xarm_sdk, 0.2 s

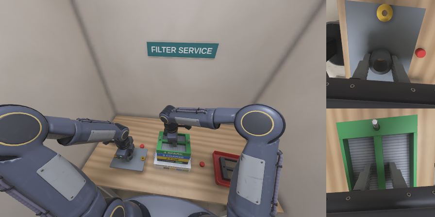R 424 -13 972, 0 -21 -98, -100 -1 0, 34. L 334 249 915, -1 0 -100, 100 1 -1, 39. Base. Camera 57 12 1539, 75 10 -65, 13 -99 0
right.set_servo_cartesian([423.7, -13.2, 972.1, -179.9, -11.9, -89.5])
right.set_gripper_position(265)
left.set_servo_cartesian([334.2, 248.5, 914.5, -179.6, 0.1, 90.5])
left.set_gripper_position(304)
base.move(0.0, 0.0, 0.0)

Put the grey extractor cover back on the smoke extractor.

right.set_servo_cartesian([423.6, -13.3, 972.2, -179.8, -11.8, -89.5])
left.set_servo_cartesian([336.3, 242.9, 950.1, -179.7, 0.1, 90.5])
left.set_gripper_position(234)
